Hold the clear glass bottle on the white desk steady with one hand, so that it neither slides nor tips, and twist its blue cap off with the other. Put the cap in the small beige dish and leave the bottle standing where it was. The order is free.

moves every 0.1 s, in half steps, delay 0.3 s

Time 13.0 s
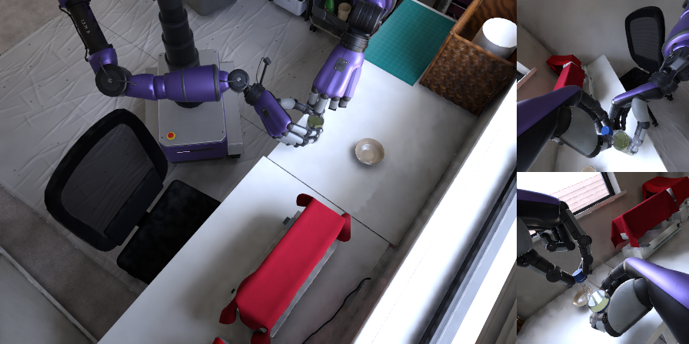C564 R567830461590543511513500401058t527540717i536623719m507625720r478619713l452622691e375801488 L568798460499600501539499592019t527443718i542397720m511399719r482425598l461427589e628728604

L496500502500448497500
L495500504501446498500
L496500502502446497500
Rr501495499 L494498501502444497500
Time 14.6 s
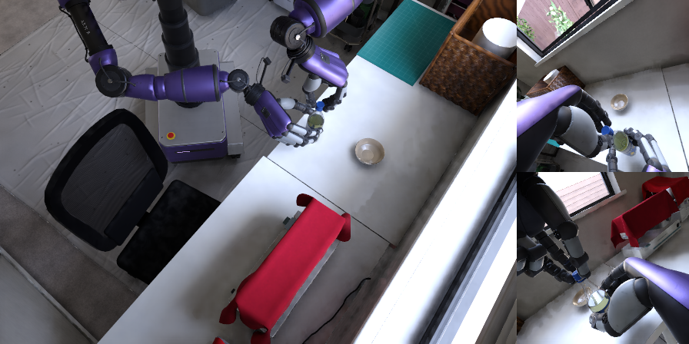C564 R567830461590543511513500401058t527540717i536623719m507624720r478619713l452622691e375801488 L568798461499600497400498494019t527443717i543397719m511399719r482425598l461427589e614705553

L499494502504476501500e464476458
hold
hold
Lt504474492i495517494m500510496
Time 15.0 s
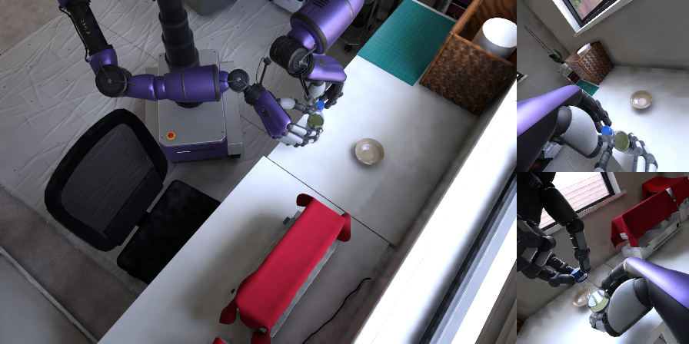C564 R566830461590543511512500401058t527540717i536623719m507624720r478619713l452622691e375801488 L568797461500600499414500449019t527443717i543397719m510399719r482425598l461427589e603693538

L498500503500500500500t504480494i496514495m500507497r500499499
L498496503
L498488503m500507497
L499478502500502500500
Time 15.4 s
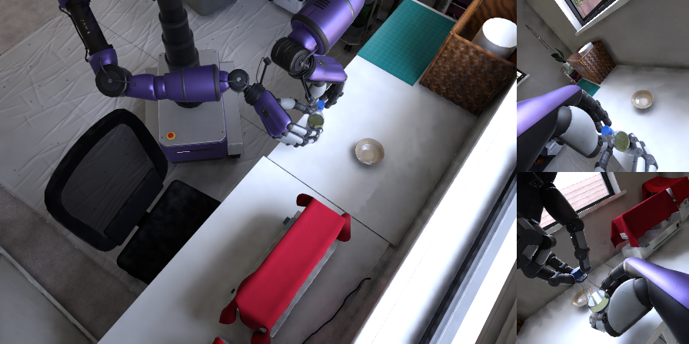C564 R566830461590543511512500401058t527540717i536622719m507624720r478619713l452622691e375801488 L568797461500600500414500450019t527443717i542397719m511399719r482425598l461427589e602692538

Rt500522496i500488498m500492498r500496499 L503472500500504500500
Rt500507499i500496499m500497499r500499500 L516470495501510498500t503478494i497515495
Rt500499500i500501500m500501500r500501500l500501500 L533474490501516498500t504475492i496516494m500509496
Rt500499500i500502500m500502500r500503500l500503500 L548488483500526500500t504472492i496518494m500510496
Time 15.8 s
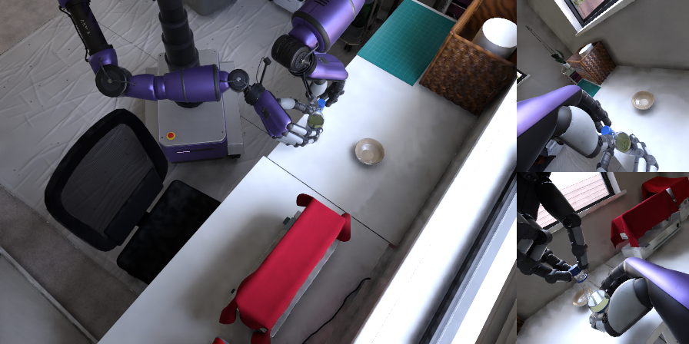C564 R566830461590543511512500401058t527539717i536622719m507624720r478619713l452622691e375801488 L568794461499600500413500450020t527444717i542397719m511399719r482424598l461427589e603692539

Rt500498500i500504500m500504500r500504500l500504500 L560506480498534499500t504471491e517514520
Rt500497500i500504500m500505500r500504500l500505500 L568526479497540498500e524522528
Rt500489500i500512500m500511500r500516500l500516500 L570540477495542496500i496519493m499511495e527532530
Rt500485500i500515500m500514500r500517500l500520500 L568556479494544498500e529540534
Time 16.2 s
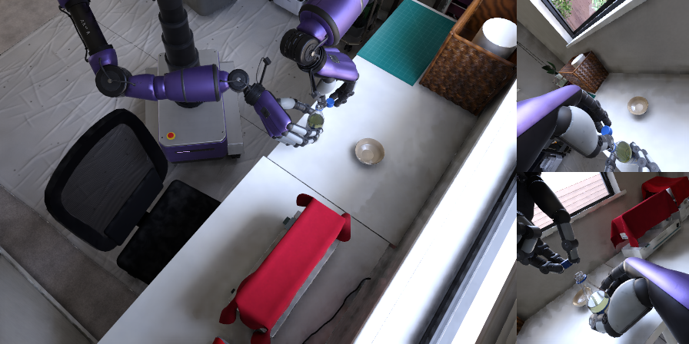C564 R566830461590543511512500401063t527536718i537624719m507626720r478621713l452624691e375801488 L577789457499600502406500465020t527443717i542397720m511399719r482424598l461427589e605691544

R498500503t500489500r500516500 L567568480494546498500e533550540
R489496502 L564572481492546497500e538574543
R480490500 L564572481491546496500e540594550
R464484495 L566572482490546497500e533582552
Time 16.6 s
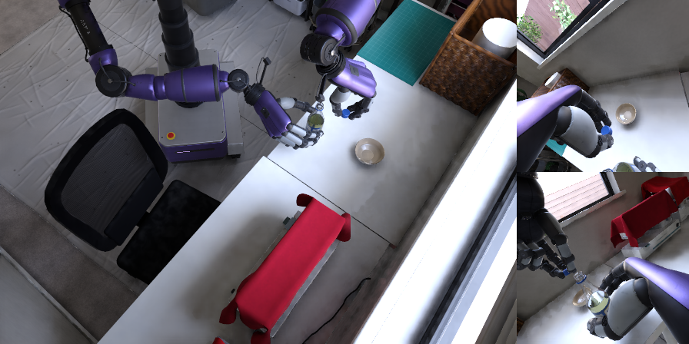C564 R566830461590543511512500401090t527524718i537639719m507640720r478638713l452643692e375801488 L592800452498600504400498499019t526443717i542397720m510399719r482424598l461427589e613697554

R448478493 L567572480490546497500
R430468493e439486464 L564570481488546499500
R417466490e427480458 L562568481490544500500
R413464490e421476458 L556560485488538499500e510546533
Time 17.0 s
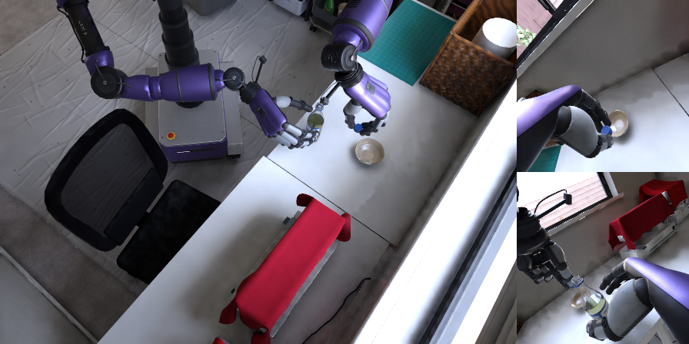C564 R559826460590543510511500401095t527521718i537641719m507643720r478643713l452646691e368801485 L609818445500600505408498540019t526443717i542397720m510399719r482424598l461427589e622715570

R417464490e420474463 L547548488488530499500e509542524
R428468493e431474468 L532532494488520499500
R441474496e445476474 L520518497487510498500
R460484497e462480481 L507508500490504497500
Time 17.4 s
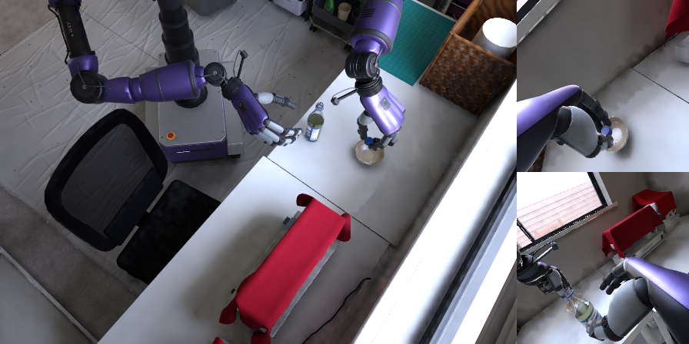C564 R543818457590543509510500400095t527521718i537641719m507643720r478643713l452646691e355800479 L621830441499600505423496564019t526443717i542397720m510399719r482424598l461427589e625721577

R474490498
R488496499 L498500503
Lt505474492m500509496
Lt504481495i497516495m500506498
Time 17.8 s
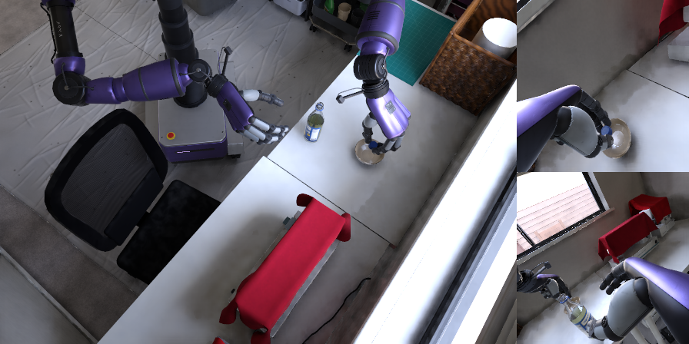C564 R531813456590542510511500401095t527521718i537641719m507643720r478643713l452646691e342796475 L625834440500600502429499571019t526443717i542397720m510399719r482424598l461427589e626725582

hold
hold
L498506503
R498500503 L498516503
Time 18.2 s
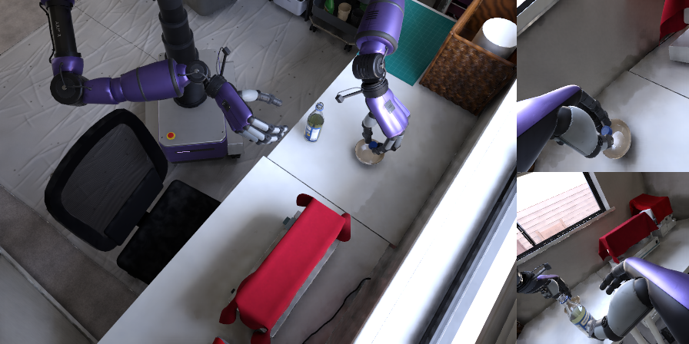C564 R531813456590542511512500401095t527521718i537641719m507643720r478643713l452646691e340796474 L625834440500600500429500570020t526444717i542397720m511398719r482424598l461427589e626726583

L495528504
L494532505
L495534506t504478494i496516494m500507497
L496534505t504475492i496517493m500508496e492518467
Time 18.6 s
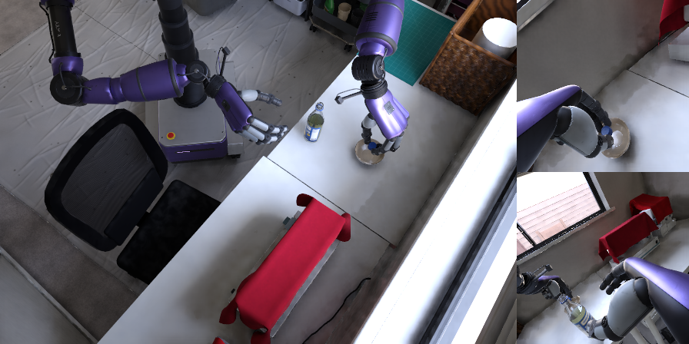C564 R530813456590542511512500401095t527521718i537641719m507643720r478643713l452646691e340796474 L624836440500600500429500570020t526444718i542398720m511399719r482424598l461427589e626726583

L498528503t504478494i496516494m500507497
L498524503t505475493i496517494m500508497
L498514503t505472491i496519493m500509496
L498508503t505471491m500510496
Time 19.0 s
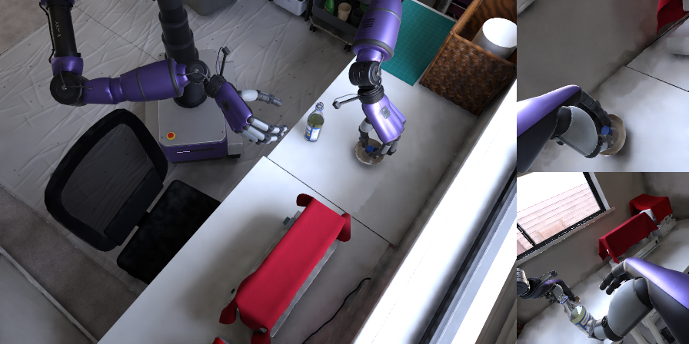C564 R530813456590543511512500401095t527521718i537641719m507643720r478643713l452646691e340796474 L624844441500600501429499570020t526444718i542398719m511399719r482424598l461427589e626728581

Lt505474492i497518493m500509496
L499500502t504480494i497515494m500506497
hold
hold
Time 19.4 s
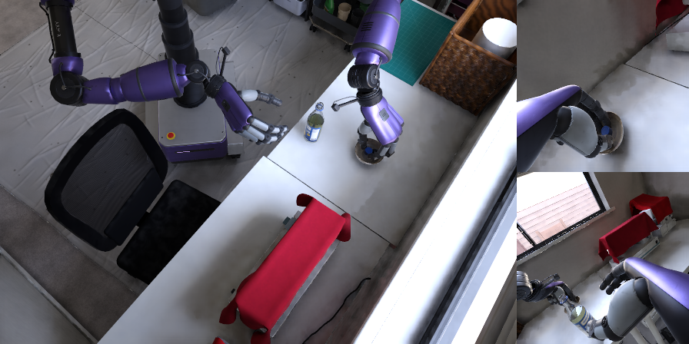C564 R531812456590542511512500401095t527521718i537641719m507643720r478643713l452646691e340796474 L624847441500600500429500570020t526444718i542397719m511399719r482424598l461427589e626730580

Lt503485496i497511496m500504498
Lt501495499i499504499m500502500
Lt500501500i500499500m500499500l500500501
Lt500502500i500498500m500498500l500500501
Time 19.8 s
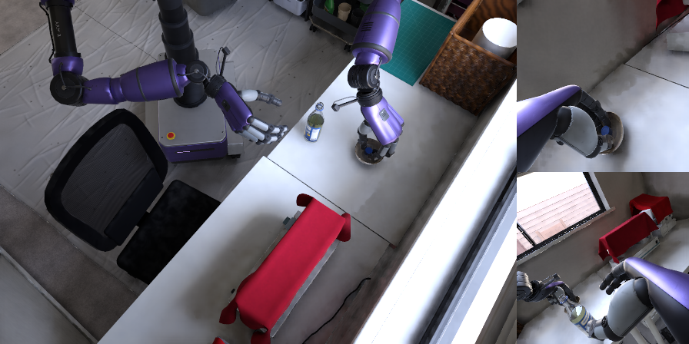C564 R531813456590542511512500401095t527521718i537641719m507643720r478643713l452646691e340796474 L624847441500600500429500570020t526444718i542398719m511399719r482424598l461427589e626730580

Lt500503500i500497500m500497500l501500500
Lt500503500i500497500m500496500l501500500
Lm500496500
Lt501500500
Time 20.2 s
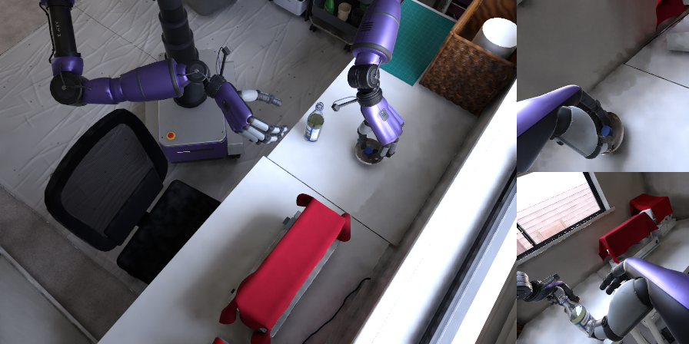C564 R531813456590542511512500401095t527521718i537641719m507643720r478643713l452646691e340796474 L624847441500600500429500570025t526447718i542395719m511397719r482424597l461427589e626730581

Lt501501500i500495500m500492500r500501502l501501502
L498494503i500495500m500490501r500501503l500500505
L498488503m500490501r501504510l500502507
L499476502i499498500m500493501r500502506l502505507
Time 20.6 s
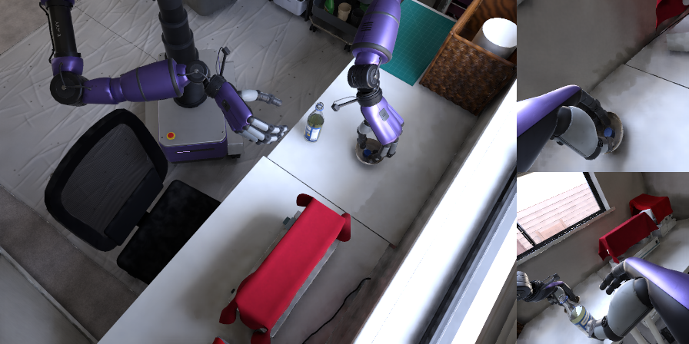C564 R530813456590542511512500401095t527521718i537641719m507643720r478643713l452646691e340796474 L624847441500600500429500570029t526449718i542392719m511394719r482424597l461427589e626730581

L499462502t500504500i499496500m500495500r500503510l502503508
L498442503t500512500i500487500m500491500r499502509l502501507
L496428505t500511500m500493500l501500503
Re507496498 L499412502i500493500l501500502e498478483
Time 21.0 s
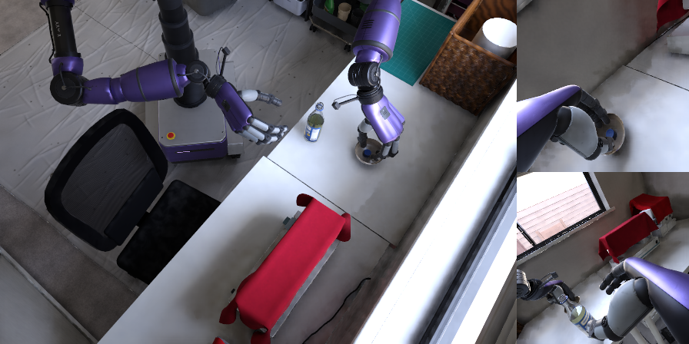C564 R531813456590542511512500401095t527521718i537641719m507643720r478643713l452646691e340796474 L624843440500600500429500570039t526450718i542387719m511382719r483428606l462431598e626730582

L497404500r500500501
L497406500r500500501
L498420503l500500501
L499444502
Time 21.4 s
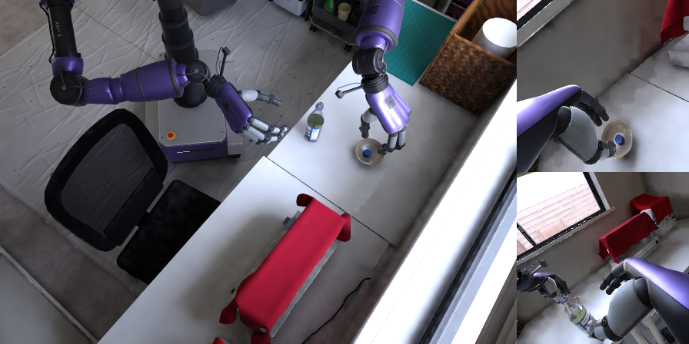C564 R531813456590542511512500401095t527521718i537641719m507643720r478643713l452646691e340796474 L624824440500600499429501570060t526461718i542375719m511375719r482430615l463432603e627727587

L497466500
L497484500
Ll501500500
hold
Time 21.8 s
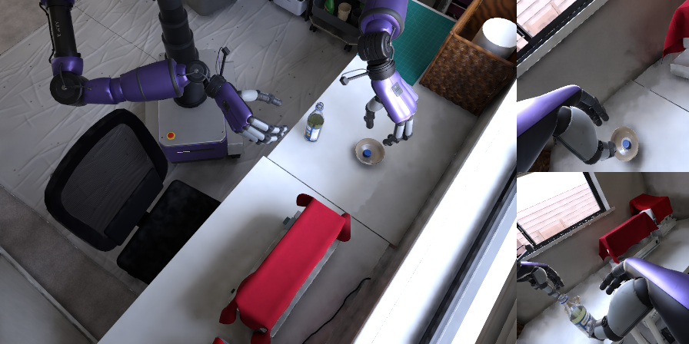C564 R530813456590542511512500401095t527521718i537641719m507643720r478643713l452646691e340796474 L624810441500600499429500570060t526461718i541375719m511375719r482430616l462432604e627725589

hold
hold
hold
hold
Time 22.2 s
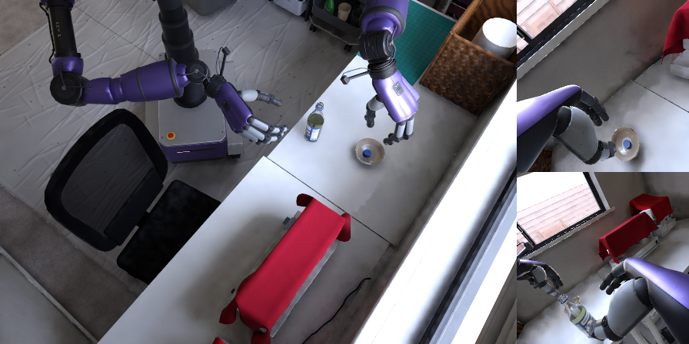C564 R531813456590542511512500401095t527521718i537641719m507643720r478643713l452646691e340796474 L624810441500600500429500570060t526461718i541375719m511375719r482430616l463432604e627725588

hold
hold
hold
hold
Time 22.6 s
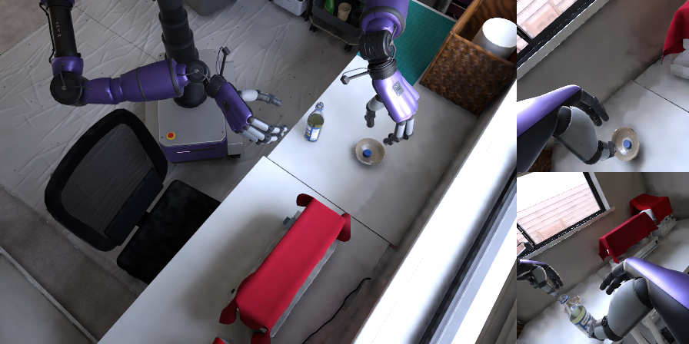C564 R531813456590542511512500401095t527521718i537641719m507643720r478643713l452646691e340796474 L624810441500600500429500570060t526461718i541375719m511375719r482430616l463432604e627725588

hold
hold
hold
hold
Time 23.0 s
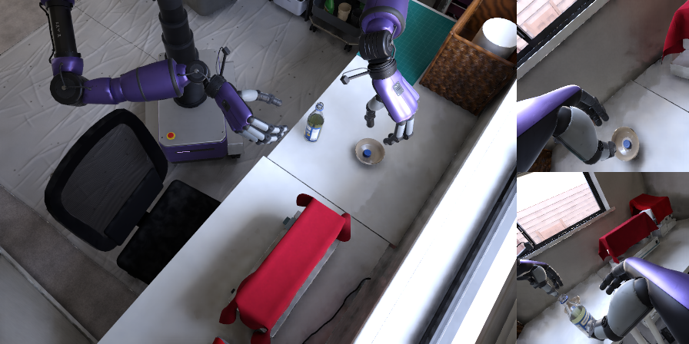C564 R531813456590542511512500401095t527521718i537641719m507643720r478643713l452646691e340796474 L624810441500600500429500570060t526461718i541375719m511375719r482430616l463432604e627725588

hold
hold
hold
hold
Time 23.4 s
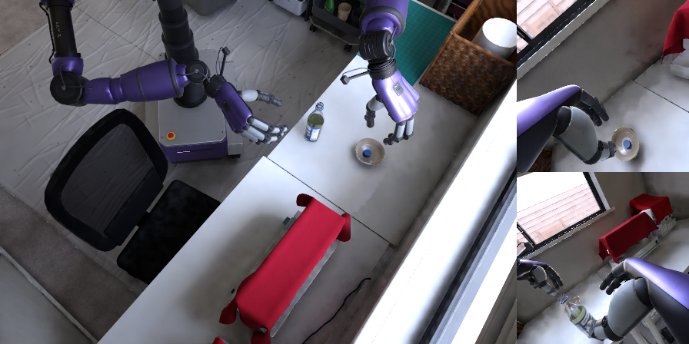C564 R530813456590542511512500401095t527521718i537641719m507643720r478643713l452646691e340796474 L624810441500600500429500570060t526461718i541375719m511375719r482430616l463432604e627725588

done
